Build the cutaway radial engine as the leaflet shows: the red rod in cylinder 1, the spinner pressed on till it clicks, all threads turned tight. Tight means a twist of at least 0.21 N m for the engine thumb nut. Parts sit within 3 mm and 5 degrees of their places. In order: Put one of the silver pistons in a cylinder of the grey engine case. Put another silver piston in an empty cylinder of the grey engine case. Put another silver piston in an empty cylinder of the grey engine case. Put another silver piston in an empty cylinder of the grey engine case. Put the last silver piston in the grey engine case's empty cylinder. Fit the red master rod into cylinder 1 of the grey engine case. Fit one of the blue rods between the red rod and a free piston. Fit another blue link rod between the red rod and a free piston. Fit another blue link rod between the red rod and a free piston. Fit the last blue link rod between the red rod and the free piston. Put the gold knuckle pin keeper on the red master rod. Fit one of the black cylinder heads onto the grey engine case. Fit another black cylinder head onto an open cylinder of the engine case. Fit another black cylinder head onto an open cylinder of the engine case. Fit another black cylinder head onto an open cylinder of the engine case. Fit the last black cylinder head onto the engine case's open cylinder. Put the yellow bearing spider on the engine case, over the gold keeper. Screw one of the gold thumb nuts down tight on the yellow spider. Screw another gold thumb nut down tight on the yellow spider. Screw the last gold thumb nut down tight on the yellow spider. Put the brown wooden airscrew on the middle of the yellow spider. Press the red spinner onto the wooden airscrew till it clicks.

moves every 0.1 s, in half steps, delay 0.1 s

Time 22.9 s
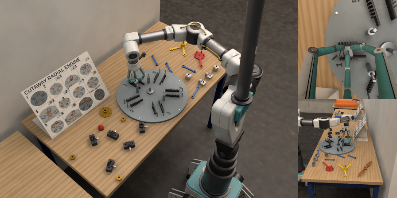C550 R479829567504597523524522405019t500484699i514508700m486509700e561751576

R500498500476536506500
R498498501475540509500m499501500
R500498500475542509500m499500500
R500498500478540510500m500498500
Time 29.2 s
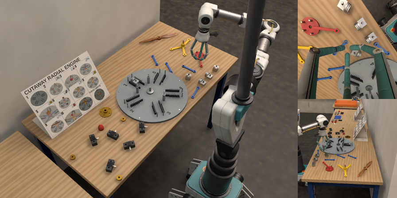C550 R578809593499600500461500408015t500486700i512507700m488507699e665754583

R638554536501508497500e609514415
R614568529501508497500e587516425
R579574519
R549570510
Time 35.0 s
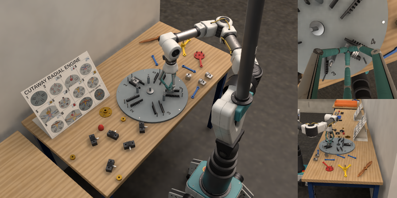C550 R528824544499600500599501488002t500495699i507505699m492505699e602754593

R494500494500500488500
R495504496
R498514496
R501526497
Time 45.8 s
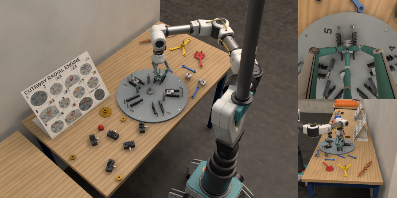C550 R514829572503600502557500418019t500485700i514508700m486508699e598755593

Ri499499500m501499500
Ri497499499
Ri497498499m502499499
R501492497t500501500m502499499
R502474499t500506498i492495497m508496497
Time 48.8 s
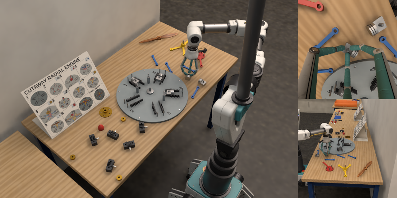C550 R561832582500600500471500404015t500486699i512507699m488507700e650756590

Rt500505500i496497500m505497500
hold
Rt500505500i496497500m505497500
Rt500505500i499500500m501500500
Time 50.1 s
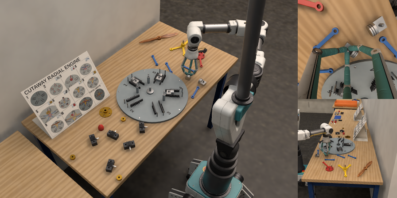C550 R562833582500600500471500404002t500494698i508504699m494503699e650756590

R498468496
R496438493500498500500
R491414487500494500500
R480394472500490500500t500510496i481490491m519492492
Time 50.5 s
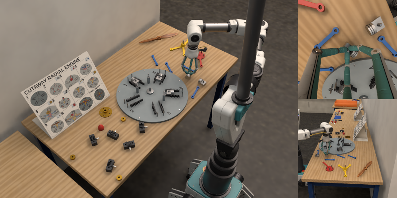C550 R561829582500600500471500404002t500494698i508504700m494503699e650756590

R467390456502484499500
R450396438502480499500e434466518
R436408421502476499500
R422424403500474500500
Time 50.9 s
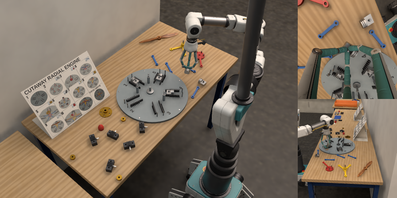C550 R556811576500600500480500402002t500494698i508504699m494503699e640750592

R413438390499472498500
R404454382500470500500
R399468377500470500500e354474500
R397480374500470500500e351476490
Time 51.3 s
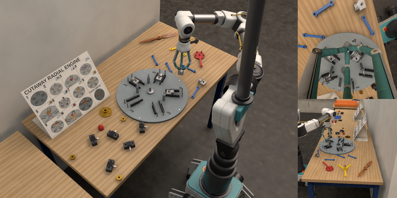C550 R542801559500600501496501400002t500494698i508504699m494503699e617745594

R398488371498470501500e349476478
R399500373498470501500
R401512377498470501500
R409536388498472501500i481491492m519493492
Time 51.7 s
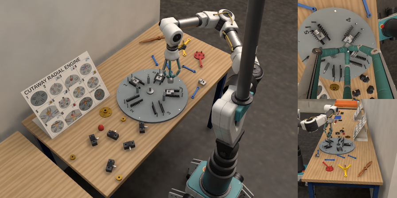C550 R525800539500600500512500401002t500494698i508504699m494503699e591742590

R420558400500474500500
R439586422501478502500
R455604443499482503500
R475602466499486503500
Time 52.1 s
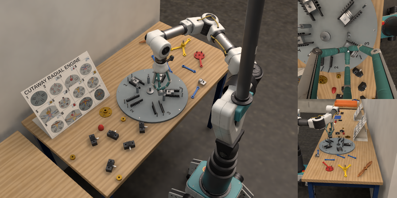C550 R512810524501600501526500403002t500494698i508504700m494504699e575747584

R488586482
R495552491
R499526494
hold
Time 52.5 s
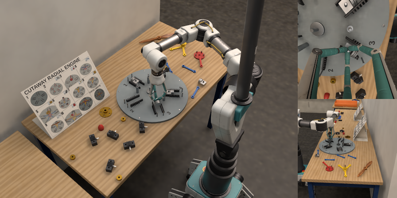C550 R510823521500600500531500405002t500494698i508504700m494504699e573753583

Rt500509497i480491491m520493492
hold
hold
R499498503489502497500
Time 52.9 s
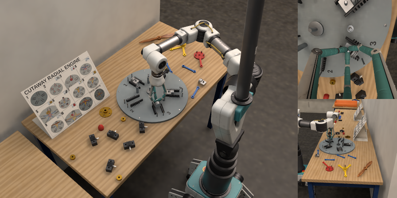C550 R510824521500600500531500405002t500494698i508504700m494504699e573753583

R498500505480504493500
R498502508480504493500
R497508504
R500518500e506510503
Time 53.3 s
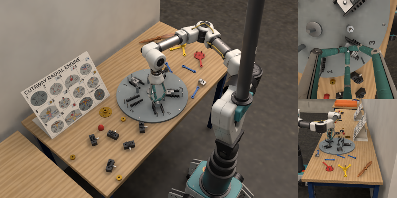C550 R510824521503600492529492405002t500494698i508504700m494504699e575755584

R500528496499500498500
R501528497
R501520497t500507498i484494493m515495494
Rt500502499i495498498m505498498
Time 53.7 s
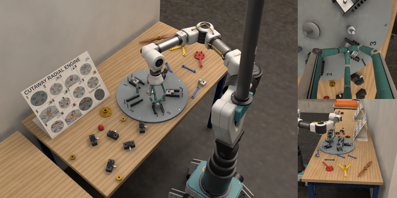C550 R510828522504599490529490405002t500494698i508504700m494504699e575757585

R501502497t500499500i501500500m499500500
Rt500499500i501500500m499501500
Rt500498500i501501500m499501500
Rt500498500i502501500m498501500
Rt500494500i505503500m494504500
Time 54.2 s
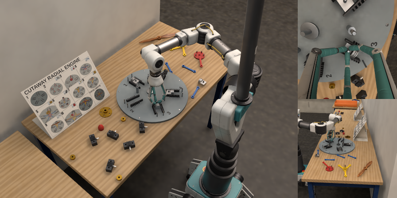C550 R510829522504599490529490405007t500491698i511506700m492505700e575758585

Rt500494501i505503500m493504500
Rt500494501m493504500
Ri501501500m497501500
Rm500499500
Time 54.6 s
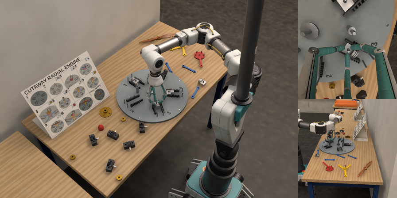C550 R510829522504599490529490405020t500485699i515508700m485509699e575758585

hold
hold
R501482497i499500500m501500500
R504462498t500505499i494496498m506497498
R511430503501502502500t500509497i488493496m512494496
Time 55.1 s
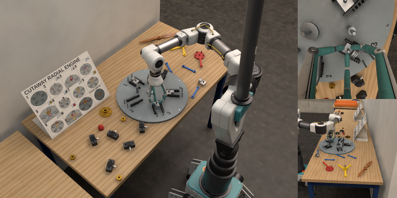C550 R510829522504599490529490405020t500484699i515508700m485508699e575758585

R525406512503506501500t500513495i483490493m517491493
R551400527503512501500t500497502i504502502m497502502
R578408542504518500500t500493503
R605432559504522500500m493504503
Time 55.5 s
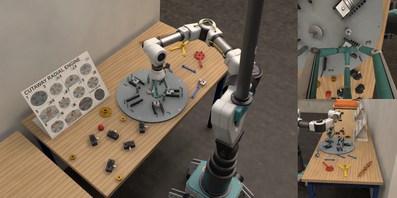C550 R514815524503600491525491404005t500490698i508504698m493504698e582750588

R625454571504524500500
R634474577504526500500e664492538
R639488579504526500500
R641496578506526499500
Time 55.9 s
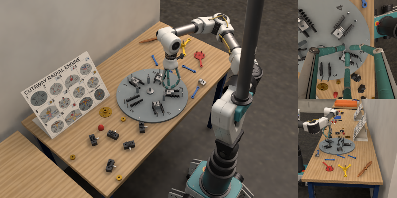C550 R533808536501600493512493401015t500486699i512507699m488507699e606748594

R641502578506526499500
R639508579506526499500
R639516579506526499500
R636526578506526499500
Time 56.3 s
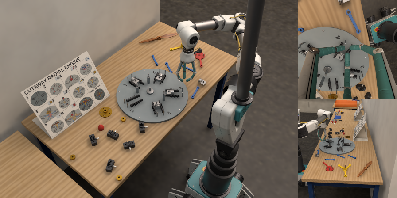C550 R555808550499600496498496400015t500486699i512507699m488507699e636751593

R632538574506524499500
R615556565505522497500
R595568553505518497500
R568574536504512498500
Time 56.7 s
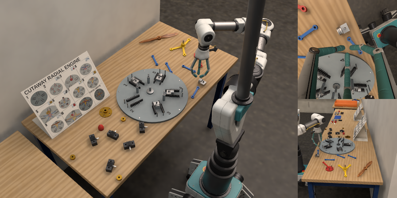C550 R576815562499600499484499401015t500486699i512507699m488507699e663754584

R539568522
R518546508
R507524501
hold
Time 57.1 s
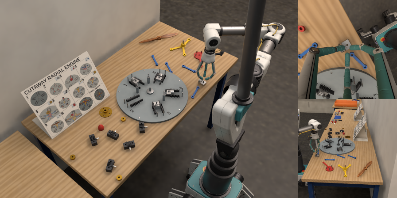C550 R583826566500600500480500402015t500486699i512507699m488507699e670755580

hold
hold
hold
R499516498
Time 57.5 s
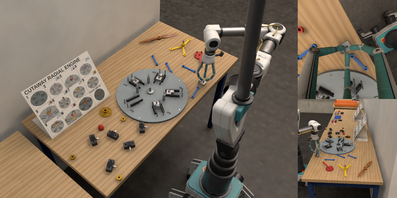C550 R583826566500600500480500402015t500486699i512507699m488507699e670755580

R497532499500498500500
R497538499
R499528498
R501514497
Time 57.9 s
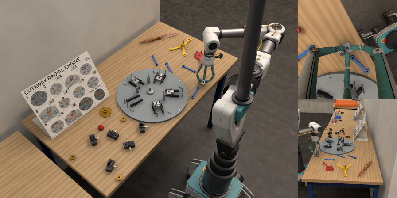C550 R583831566500600500481500402015t500486699i512507699m488507699e670756580

R501504497
hold
Rt500502500i497499500m502499500
Rt500505500i496498500m504498500
Ri495498500
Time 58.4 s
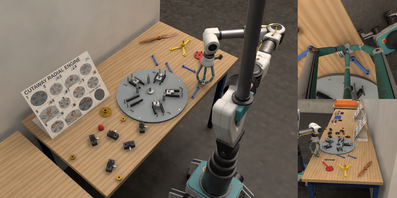C550 R583832566500600500481500402012t500487699i511506700m489506699e670756580

Rt500505500i496498500m504498500
Rt500505500i496498500m504498500
Rt500501499i498499499m502499499
Rt500505497i492495496m508495496
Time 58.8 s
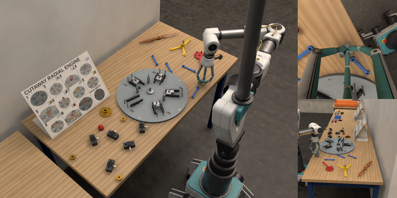C550 R583832566500600500481500402005t500492700i508505700m492505700e670756580

Rt500510495i485491493m514491493
Rt500513495i483490492m517490492
hold
Rt500510497i487493495m514491494
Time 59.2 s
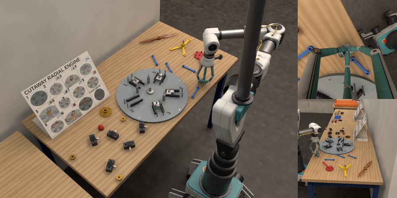C550 R583832566500600500481500402002t500492698i506503699m492505699e670756580

Rt500508497i490495496m512493495
hold
hold
R501486497
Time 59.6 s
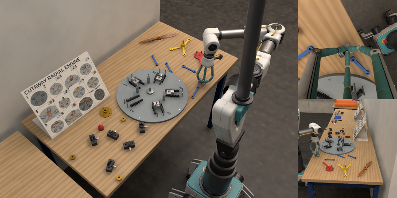C550 R583832566500600500481500402003t500492698i506503699m492505699e670756580

R495472496
R481450490500496500500
R459436484500492500500
R425434471502478499500t500509497i488495495m512491494e410490549
